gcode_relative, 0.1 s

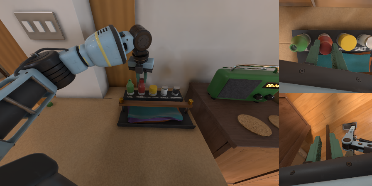R 268 -430 62, 1 0 -100, -100 -1 -1, 20. L 662 185 127, 25 4 -97, 13 -99 -1, 26. Base. Head 22 38. Camera 247 32 379, 73 29 -61, 37 -93 0

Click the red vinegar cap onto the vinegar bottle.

T2 G91 G1 X0.3 Y-0.1 Z-2.9 A0.0 B0.0 C0.0 S0.0
